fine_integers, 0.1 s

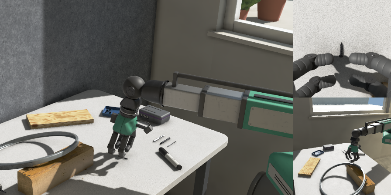R 384 630 769, 7 12 -99, -88 47 0, 20, tips 18 -18 131, 18 17 131, -18 18 131, -18 -17 131. Camera -1051 852 1571, 91 -19 -38, -17 -98 8
38449,63034,76942,-15517,25886,1054,1964,1842,-1814,13075,1842,1750,13076,-1842,1807,13069,-1842,-1748,13076

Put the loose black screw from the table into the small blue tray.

38451,63023,75849,-15510,25882,1064,2024,1842,-1837,13010,1842,1725,13006,-1842,1773,13089,-1842,-1724,13006
